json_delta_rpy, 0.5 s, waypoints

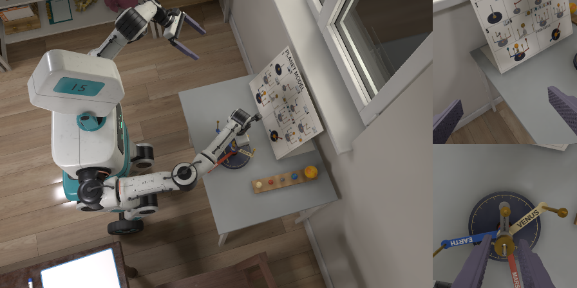R 588 -26 125, 0 0 -100, 19 -98 0, 40. L 482 401 266, 69 -27 -68, -33 -94 4, 128. Base. Camera 387 -583 1646, 7 35 -93, 99 -14 3

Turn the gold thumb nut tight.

{"right": {"position": {"x": -0.3, "y": -0.2, "z": -0.5}, "rotation": {"roll": -0.1, "pitch": 0.1, "yaw": 17.5}, "grip": 0.00}, "left": {"position": {"x": 0.0, "y": 0.0, "z": -0.1}}, "base": {"forward": -0.1, "left": 0.0, "turn_left": 0.0}}
